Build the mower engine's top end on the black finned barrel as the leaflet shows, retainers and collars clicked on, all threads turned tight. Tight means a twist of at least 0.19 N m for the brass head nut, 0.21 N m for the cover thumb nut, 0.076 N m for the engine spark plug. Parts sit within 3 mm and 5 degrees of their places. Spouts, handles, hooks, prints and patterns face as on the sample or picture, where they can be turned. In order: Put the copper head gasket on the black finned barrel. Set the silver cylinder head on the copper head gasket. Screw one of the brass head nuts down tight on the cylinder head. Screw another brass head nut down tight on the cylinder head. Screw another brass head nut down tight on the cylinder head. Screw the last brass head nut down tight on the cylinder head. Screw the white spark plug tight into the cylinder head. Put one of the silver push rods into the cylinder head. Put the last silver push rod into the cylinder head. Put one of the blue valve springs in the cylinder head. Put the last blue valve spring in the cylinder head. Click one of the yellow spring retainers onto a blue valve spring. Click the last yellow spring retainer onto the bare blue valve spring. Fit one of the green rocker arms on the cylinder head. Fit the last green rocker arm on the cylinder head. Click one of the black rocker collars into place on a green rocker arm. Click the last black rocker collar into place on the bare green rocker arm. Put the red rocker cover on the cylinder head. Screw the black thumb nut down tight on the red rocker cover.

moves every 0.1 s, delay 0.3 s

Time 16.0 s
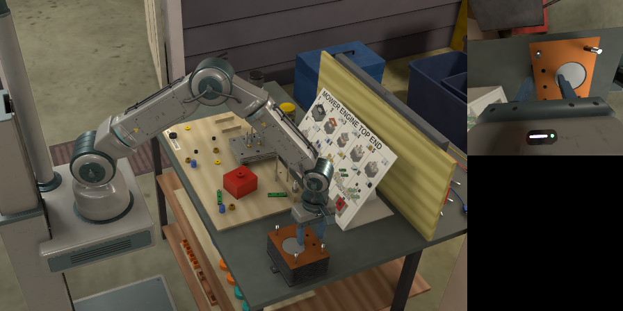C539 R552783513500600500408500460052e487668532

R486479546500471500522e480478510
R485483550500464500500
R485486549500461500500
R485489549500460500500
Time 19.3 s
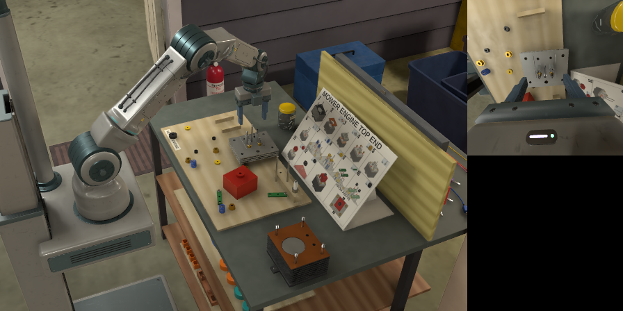C539 R515768633500600500594500534074e475666568

R499530499
R500523500500500500500
R501515500
R501510500
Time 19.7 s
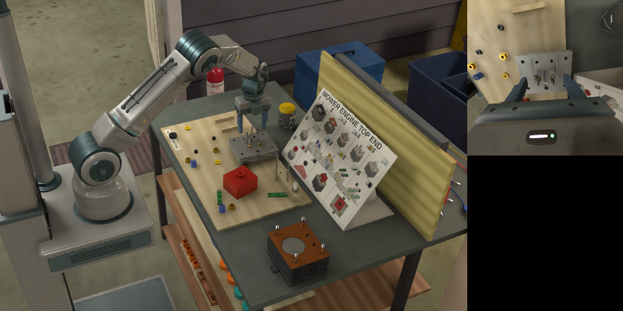C539 R515778633500600500594500533074e477671570

hold
hold
hold
hold
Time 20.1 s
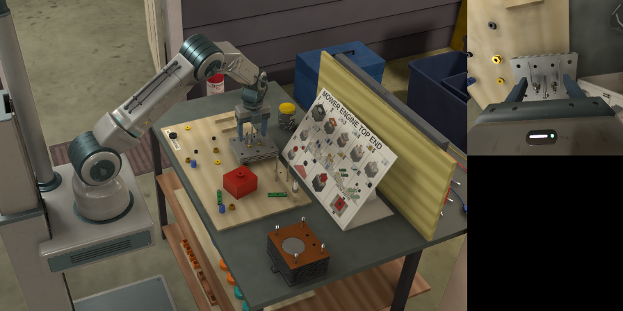C539 R515786633500600500594500533074e479675572

R500500500
R500500500500500500460
R500500500500500500460
R500500499500500500460
R500500499500500500490
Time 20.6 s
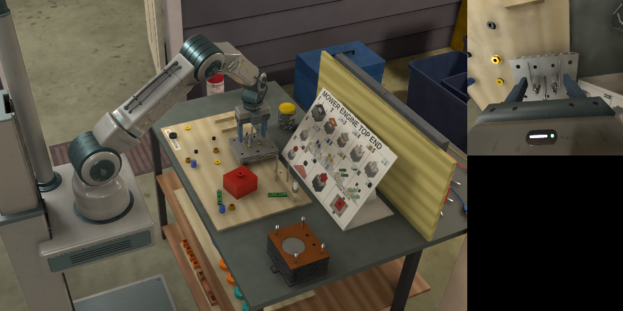C539 R515786633500600500594500533074e479675572

R500500499500500500490
R500500500500500500490
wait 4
R500496500
R500490499
R501478498500501500500
R502462495500502500500
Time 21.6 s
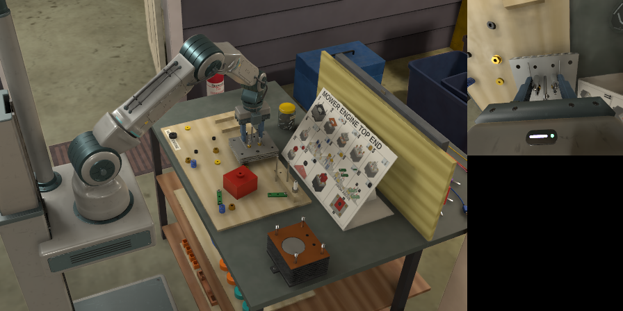C539 R515786633500600500594500533051e479675572

R504449486500507499500
R506440475500513499500
R509442463500518499500
R512451454500520500500
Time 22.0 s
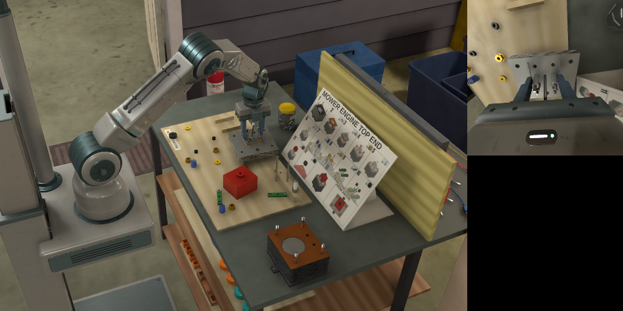C539 R515780632499600500595501532051e478672570

R513464447499522500500
R514471443499523500500
R515477441500523499500
R515482440500524500500
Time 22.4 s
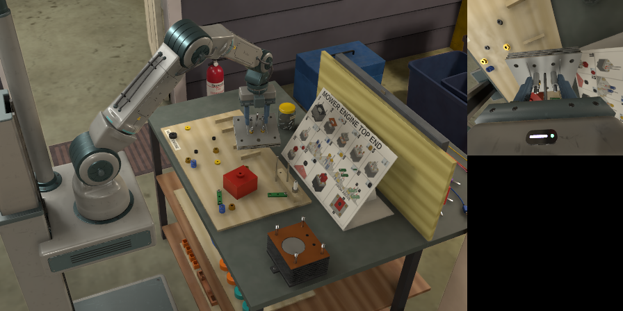C539 R519759617499600501600501507051e470655556

R516487439500525500500
R515490439500525500500
R515492439500524499500
R515494438499524500500
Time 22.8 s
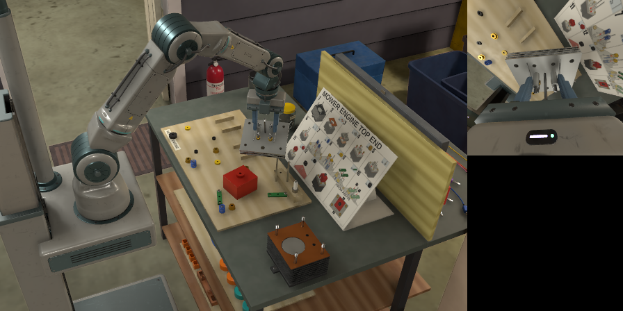C539 R524752596500600501598501478051e466649547

R516497438499524500500
R515500438499524500500
R515501438500523500500
R515502439500522500500
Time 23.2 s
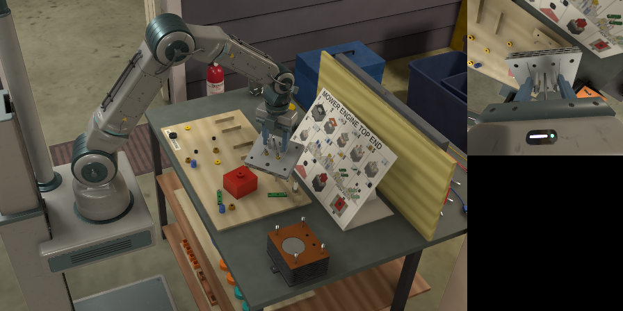C539 R531750572500600501584500446051e464646539

R516504439500521500500
R515506439499519500500e511508478
R514507439499516500500
R514508440500513500500
